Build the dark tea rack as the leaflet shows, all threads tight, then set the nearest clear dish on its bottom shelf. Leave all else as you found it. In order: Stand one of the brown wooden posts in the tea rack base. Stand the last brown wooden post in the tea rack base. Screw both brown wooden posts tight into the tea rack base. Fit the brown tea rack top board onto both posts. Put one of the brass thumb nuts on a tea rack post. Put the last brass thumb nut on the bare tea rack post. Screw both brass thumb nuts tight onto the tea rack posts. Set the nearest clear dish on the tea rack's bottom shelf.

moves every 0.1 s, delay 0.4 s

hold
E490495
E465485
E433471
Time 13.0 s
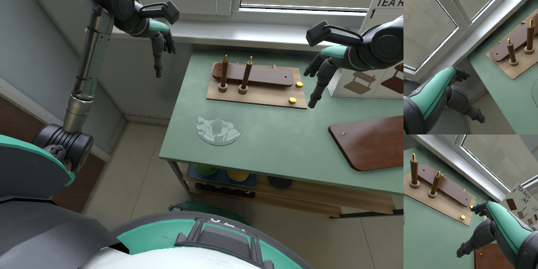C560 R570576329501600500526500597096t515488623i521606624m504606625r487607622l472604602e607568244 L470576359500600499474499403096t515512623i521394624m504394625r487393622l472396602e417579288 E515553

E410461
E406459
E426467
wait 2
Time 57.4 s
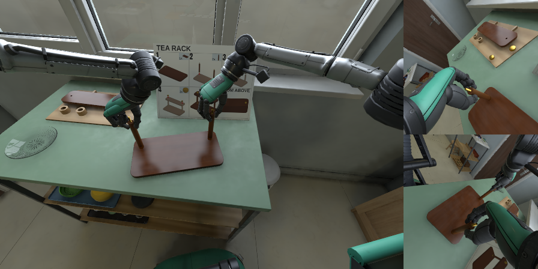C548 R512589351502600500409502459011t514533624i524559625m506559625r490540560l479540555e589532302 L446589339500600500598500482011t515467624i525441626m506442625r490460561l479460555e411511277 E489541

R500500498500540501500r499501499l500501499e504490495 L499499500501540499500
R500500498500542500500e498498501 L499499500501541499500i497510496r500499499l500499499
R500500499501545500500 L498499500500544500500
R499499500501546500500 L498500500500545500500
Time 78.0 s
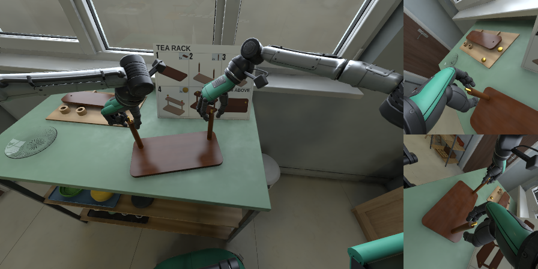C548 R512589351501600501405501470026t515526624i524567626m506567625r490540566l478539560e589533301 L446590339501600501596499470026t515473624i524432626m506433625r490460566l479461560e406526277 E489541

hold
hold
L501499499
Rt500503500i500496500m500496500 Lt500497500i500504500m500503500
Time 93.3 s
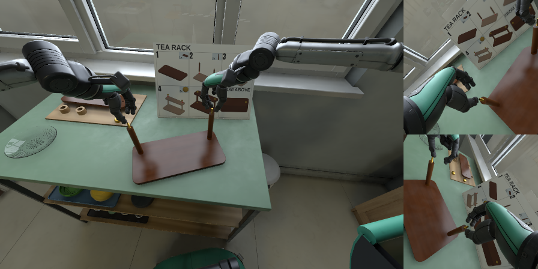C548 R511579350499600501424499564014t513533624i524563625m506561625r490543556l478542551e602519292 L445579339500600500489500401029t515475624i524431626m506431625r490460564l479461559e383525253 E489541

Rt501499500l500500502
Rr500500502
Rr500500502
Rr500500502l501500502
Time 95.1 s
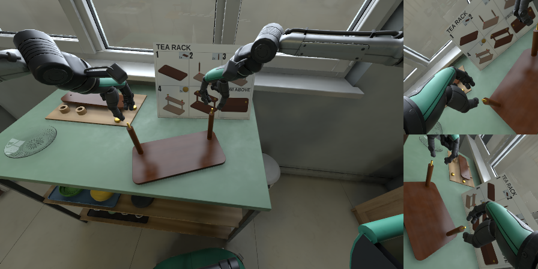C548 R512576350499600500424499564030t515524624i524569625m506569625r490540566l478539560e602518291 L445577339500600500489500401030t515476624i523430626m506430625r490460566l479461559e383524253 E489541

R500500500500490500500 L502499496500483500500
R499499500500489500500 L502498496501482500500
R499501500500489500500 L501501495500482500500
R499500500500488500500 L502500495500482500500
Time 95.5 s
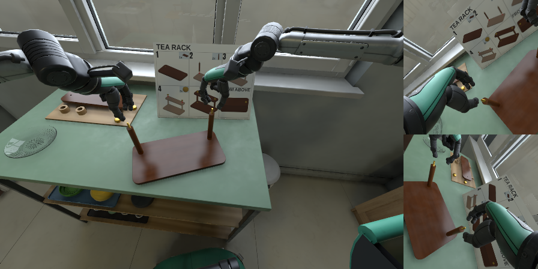C548 R511576350500600500421500561030t515524624i524569625m506569625r490540566l478539560e602518291 L445576338500600500499500400030t515476624i523430626m506430625r490460566l479461559e383523254 E489541

R499500500500488500500 L502499496500482500500
R499499500500488500500 L502499495500482500500
R499500500499488500500 L502500495500482500500
R499499500500488500500 L502500495499482500500
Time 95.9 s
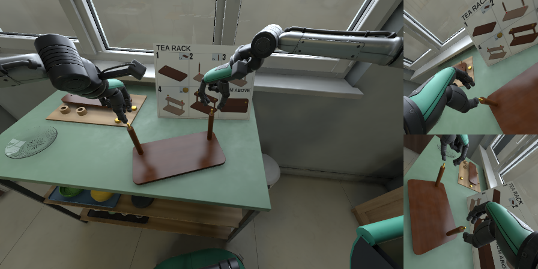C548 R511576351500600500413500549030t515524624i524569625m506569625r490540566l478539560e601520293 L446577337500600500524500403030t515476624i523430626m506430625r490460566l479461559e385522257 E489541

R499500500500489500500 L502500496499482500500
R500499500500491500500 L501500496500484500500
R500501500499493500500 L502500496500486500500e510496510
R499500500500495500500e497497502 L501499497500489500500
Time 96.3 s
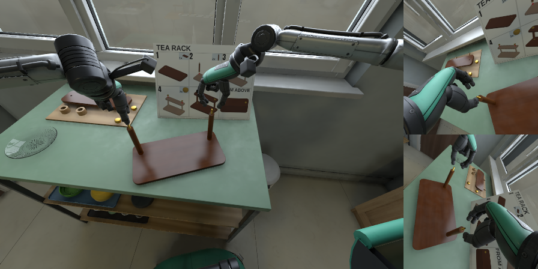C548 R511576351500600500406500533030t515524624i524569625m506569625r490540566l478539560e599522294 L446577335500600501548501412030t515476624i523430626m506430625r490460566l479461559e389522261 E489541

Re497497502 L500499498499493500500
R500498500500499500500 L500499499
L501500499500499500500
hold
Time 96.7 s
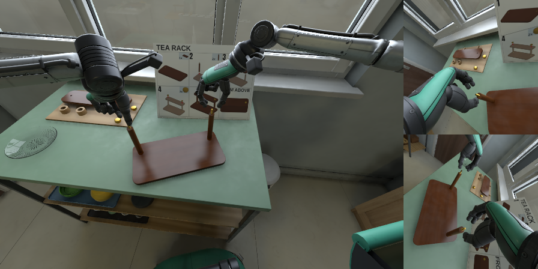C548 R511576351500600500402500520030t515524624i524569625m506569625r490540566l478539560e598523295 L447577333500600501566500425030t515476624i523430626m506430625r490460566l479461559e393521265 E489541

hold
hold
hold
R501505500 L499505500
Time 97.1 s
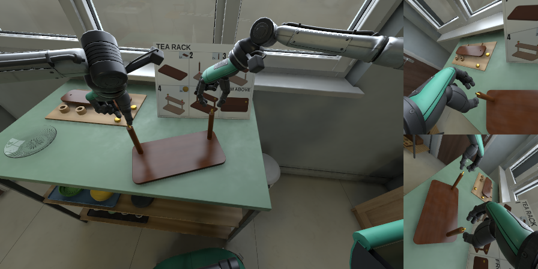C548 R511576351500600500401500517030t515524624i524569625m506569625r490540566l478539560e597522296 L447576332500600500571500430030t515476624i523430626m506430625r490460566l479461559e394520267 E489541

R502512499 L498512500
R503523499 L499523500
R502529500 L500529500
R501526500 L501526500
R500517500 L501517500
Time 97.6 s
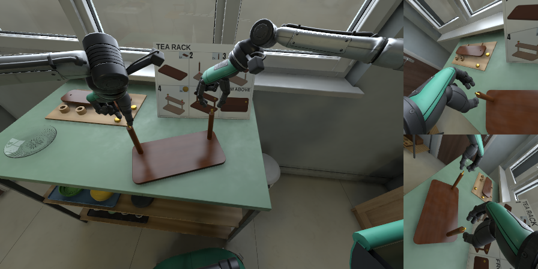C548 R511577351500600500402500517030t515524624i524569625m506569625r490540566l478539560e598522296 L447577332500600500571500430030t515476624i523430626m506430625r490460566l479461559e394520267 E489541

R500508500 L500508499
R501504500 L500504499
hold
R500500500
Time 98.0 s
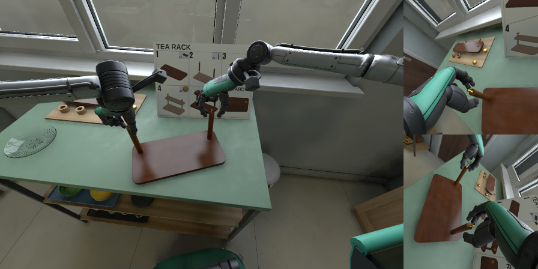C548 R512587350500600499402500517030t515524624i524569625m506569625r490540566l478539560e598526296 L447587332500600500571500430030t515476624i523430626m506430625r490460566l479461559e394525267 E489541

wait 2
R500500499t500504500i500496500m500495500 L500500499t500495500i500506500m500505500
hold
L500500499t500495500i500506500m500505500
Rt500503500i500496500m500495500 Lt500496500i500506500m500505500
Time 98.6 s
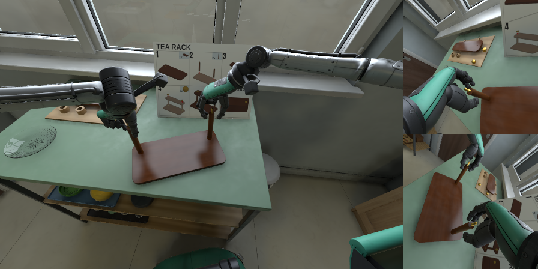C548 R512589351500600500402500517030t515524624i524569625m506569625r490540566l478539560e598528296 L447589332500600500571500430030t515476624i523430626m506430625r490460566l479461559e394526268 E489541

Rt500503500m500495500 Lt500496500i500506500m500505500
Rt500503500i500496500m500495500 Lt500496500i500506500m500505500
Rt500503500i500496500m500495500 Lt500496500i500501499m500501500
Rt500503500i500496500m501500500 Lt500495498i499504498m500502498r500500499
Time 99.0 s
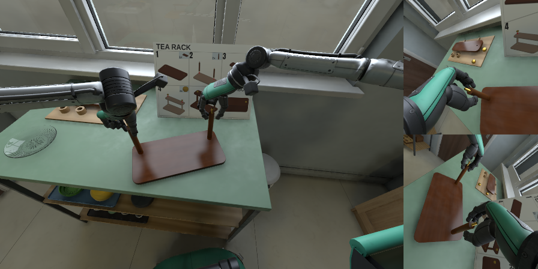C548 R512589350500600500401500517022t515528624i524565625m506565625r490540566l478539560e598528296 L447589332500600500571500430019t515470624i523437626m506436625r490460566l479461559e394526268 E489541

Rt500503500i500501500m500501499 Lt501485495i499508497m500506497r500500497l500499498
Ri499498500m500497499 Lt502477491i498513496m499511495l501500497
Rt501511497i499494498m499491497r500500498l501501498 Lt502476490i498514495m499511495r500500497l501500497
Rt501516494i498490497m499489496r500500497 Lm499511495r500500497l501500498
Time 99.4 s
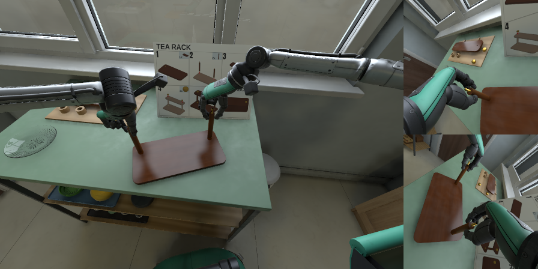C548 R512589350500600500402500517014t515531624i524561625m506560626r490540566l478539560e598528296 L447589332500600500571500430014t515468625i524440626m506439626r490460566l479461559e394526268 E489541

Rt501516494l501500497 Lr500500497l500500498
Rt501517494i498490497m500490496r500500497l501500497 Lt503477491r500500497l500500498
Ri499489496r500500497 Lm500511495r500500497l500500498
Rr500500497l500500498
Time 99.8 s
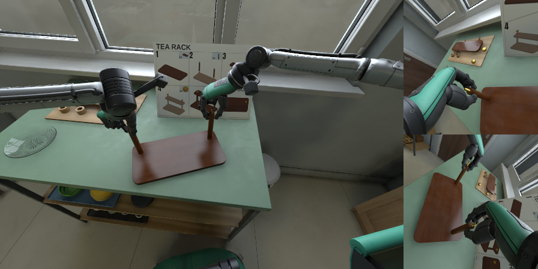C548 R512589350500600500402500517011t516533624i524561625m506558625r490540565l479539559e598528296 L447589332500600500571500430010t515466624i524442625m505440624r490460563l479461556e394526268 E489541

R500499499500501500500t501518494r500500497l500500498 Lr500499497l500499498
R500499499500506500500l500500498e502494498
R500499499500512500500t501519493r500501497l500501498
R500499499500516500500t501520493l500501498 Lr499499499l500499499
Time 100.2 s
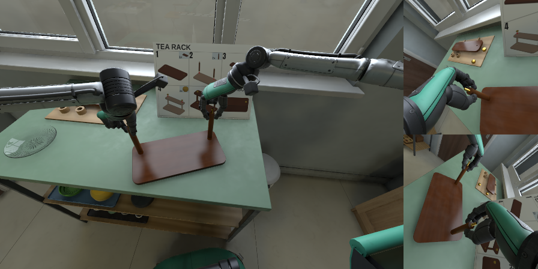C548 R512589350500600500401500517010t516534624i524560625m506558625r490540562l479539556e598528296 L447589332500600500571500430009t515466624i525443625m505440624r490460559l479461554e394526268 E489541

R501499499500517500500m499490495
R501499499501516500500t503520492i497489496m499489495r500501498l500501499
R500499499501516500500t504520492l500501499 Lt504477490r500499499l500499499
R500499500500516500500t504521492r499501499
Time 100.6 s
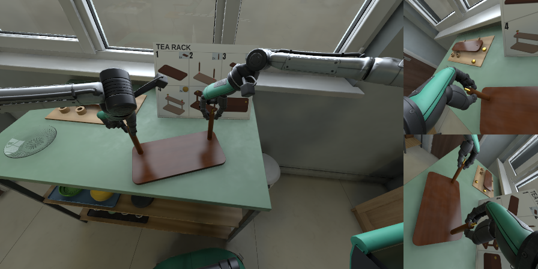C548 R512589350500600499404500528010t515534624i525559625m506558625r490540558l479540553e599526295 L447590332500600500571500430009t515466624i525443625m505440624r490459557l479460552e394526268 E489541

R500499500500517500500t505521492i497488496m500488494r499502499e499489499
R500499500500517500500t506522491
R500499499500516500500i497487495m499487494
R500499499500512500500t507523491
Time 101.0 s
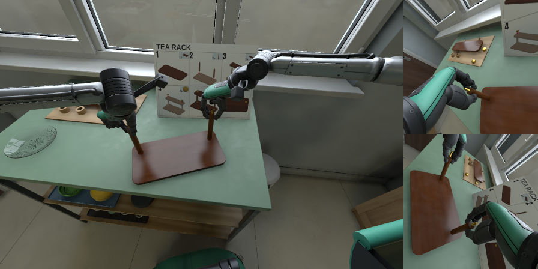C548 R512589350500600500412500547009t514534624i525559625m506558625r490541557l478541552e601524293 L447590332500600500571500430009t515466624i525443625m505440624r490458556l478459551e394526268 E489541

R500499499500508500500 L500499499
R500499500500506499500 Lt504477491i496513495r500499500
R500500500500498500500
Rt508523491i495486495m500491496
